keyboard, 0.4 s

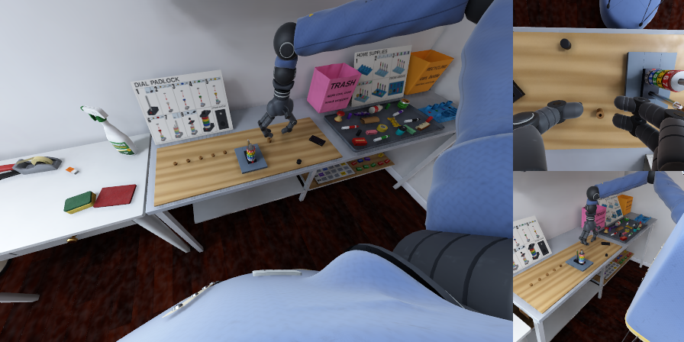R 92 525 622, -2 100 -3, -97 -3 -25, 45, tips 0 -35 159, 15 33 160, -15 33 160. Base. Camera 637, 0 79 61, 100 0 0

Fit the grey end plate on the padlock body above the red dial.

> d85 f23 w22 i1 q16
